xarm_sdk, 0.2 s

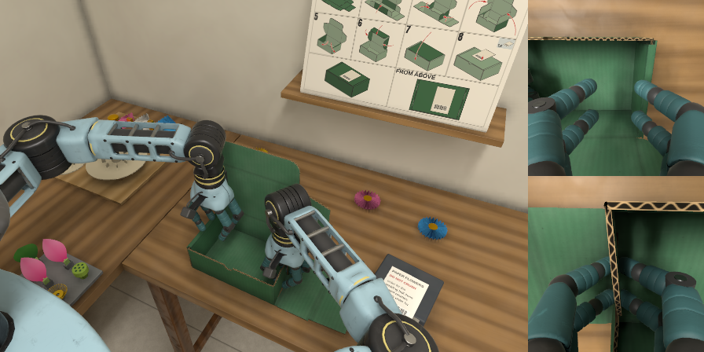R 481 -153 778, -1 0 -100, -1 100 0, 0, tips 18 -6 131, 19 8 127, -19 7 125, -19 -7 125. L 476 12 872, 0 2 -100, 2 100 2, 36, tips 18 25 131, 19 -27 132, -19 -27 132, -19 25 131. Base. Camera 24 -354 1509, 66 36 -66, 45 -89 -3
right.set_servo_cartesian([481.2, -153.3, 777.9, 179.8, -0.7, -179.7])
right.set_gripper_position(0)
right.move_thumb(17.6, -5.6, 131.1)
right.move_index(18.6, 7.7, 126.5)
right.move_middle(-18.6, 6.6, 124.8)
right.move_ring(-18.6, -7.1, 125.0)
left.set_servo_cartesian([476.3, 12.5, 872.1, 178.8, -0.1, 178.7])
left.set_gripper_position(273)
left.move_thumb(18.3, 25.5, 130.5)
left.move_index(18.6, -26.6, 132.2)
left.move_middle(-18.6, -26.7, 132.0)
left.move_ring(-18.6, 24.9, 130.5)
base.move(0.0, 0.0, 0.0)

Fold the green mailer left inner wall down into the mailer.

right.set_servo_cartesian([481.4, -153.5, 775.7, 179.8, -0.8, -179.6])
right.move_thumb(17.7, 9.3, 123.6)
right.move_index(18.6, -7.9, 118.5)
right.move_middle(-18.6, -6.5, 117.4)
right.move_ring(-18.6, 6.3, 117.8)
left.set_servo_cartesian([469.3, -15.9, 871.8, 179.9, 0.0, 178.7])
left.set_gripper_position(270)
left.move_thumb(18.3, 26.1, 130.2)
left.move_index(18.6, -25.9, 132.0)
left.move_middle(-18.6, -26.0, 131.7)
left.move_ring(-18.6, 25.1, 130.6)
